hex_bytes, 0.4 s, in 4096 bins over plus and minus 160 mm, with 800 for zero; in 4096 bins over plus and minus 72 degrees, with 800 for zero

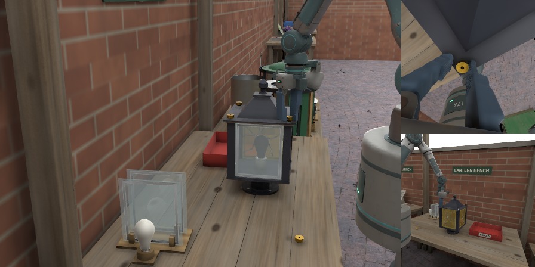R 302 378 1433, 0 100 0, 87 0 48, 32. Base. Camera 684, 0 29 96, 100 1 0

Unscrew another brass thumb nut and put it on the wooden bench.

79A8077FA7FB806B93A3D800800800
